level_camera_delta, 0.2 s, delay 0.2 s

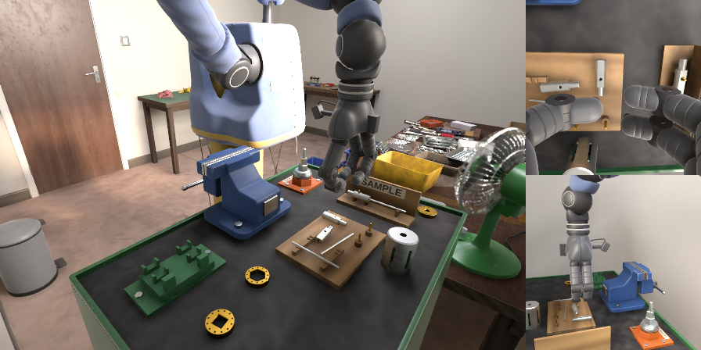R 172 272 542, 4 100 3, 71 -5 70, 17, tips 0 -22 158, 15 18 160, -15 18 160. Base. Camera 369, 0 42 91, 100 -1 0

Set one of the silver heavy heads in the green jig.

R499511499500500500499t500501500i500501500m500501500 B500500500
